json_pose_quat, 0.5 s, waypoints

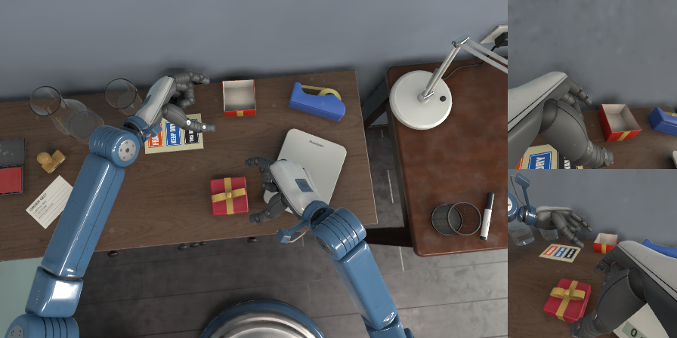R 694 -115 73, 8 60 -80, 99 -13 0, 82, tips 21 -4 176, 21 137 178, 9 62 106, -14 57 94, -31 56 84. L 947 -45 66, -8 -76 -65, -100 9 1, 75, tips 21 -1 176, 21 -132 178, 9 -62 105, -14 -57 94, -30 -56 85. Camera 587 -93 1069, 16 -4 -99, -22 -98 0
{"right": {"position": [0.694, -0.115, 0.073], "rotation": [0.209, -0.712, -0.626, -0.239], "gripper": 0.082, "thumb": [0.021, -0.004, 0.176], "index": [0.021, 0.137, 0.178], "middle": [0.009, 0.062, 0.106], "ring": [-0.014, 0.057, 0.094], "little": [-0.031, 0.056, 0.084]}, "left": {"position": [0.947, -0.045, 0.066], "rotation": [0.312, 0.613, -0.670, 0.279], "gripper": 0.075, "thumb": [0.021, -0.001, 0.176], "index": [0.021, -0.132, 0.178], "middle": [0.009, -0.062, 0.105], "ring": [-0.014, -0.057, 0.094], "little": [-0.030, -0.056, 0.085]}}

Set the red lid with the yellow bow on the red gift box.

{"right": {"position": [0.694, -0.115, 0.072], "rotation": [0.208, -0.712, -0.626, -0.240], "thumb": [0.021, -0.004, 0.177], "little": [-0.030, 0.056, 0.085]}, "left": {"position": [0.950, -0.051, 0.058], "rotation": [0.307, 0.613, -0.673, 0.276], "thumb": [0.021, -0.001, 0.177], "ring": [-0.015, -0.058, 0.094], "little": [-0.030, -0.055, 0.084]}}
